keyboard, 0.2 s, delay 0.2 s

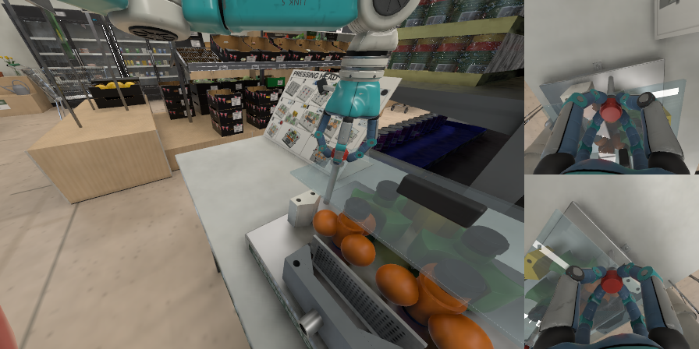R 300 152 45, 0 100 -1, -85 -1 -53, 25, tips 0 -19 122, 19 0 123, 0 19 122, -19 0 122. L 148 155 300, 1 100 0, 44 0 90, 25, tips 0 17 123, 18 0 123, 0 -21 123, -19 0 123. Base. Head 30 34. Camera 1130, 0 56 83, 100 0 0

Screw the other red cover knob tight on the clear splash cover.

R> f1 e24 x15 L> e24 x15
